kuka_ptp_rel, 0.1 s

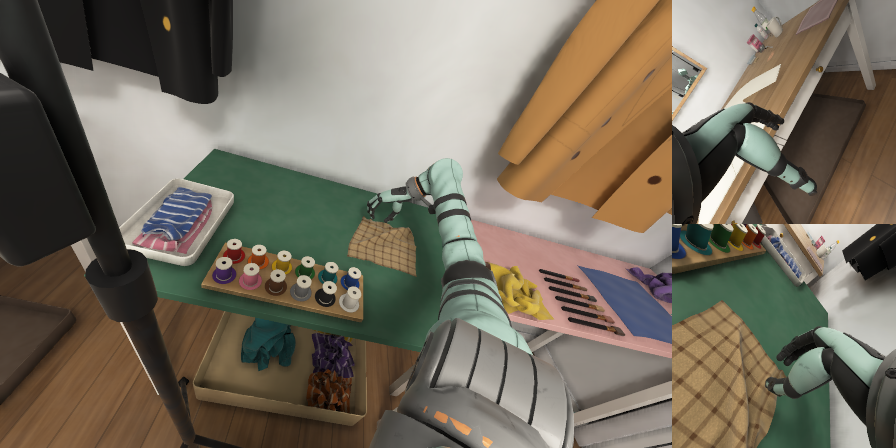R joints 7 64 55 62 119 -115 -31, 361 -700 61, 2 -4 -100, 90 43 0, 29, tips 13 20 104, 18 60 105, 3 63 105. L joints 90 63 -55 95 88 -97 90, 666 220 168, 0 0 -100, -99 -16 0, 81, tips 13 10 103, 18 -89 104, 3 -89 105. Torso joints 110. Base. Head -55 30. Camera 213 -76 497, 31 -71 -63, -78 -57 26

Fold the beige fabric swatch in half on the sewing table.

R: PTP_REL {A1 1.34, A2 -0.29, A3 -1.33, A4 -1.07, A5 -2.03, A6 1.15, A7 -1.16}
R: GRIP(35.5)
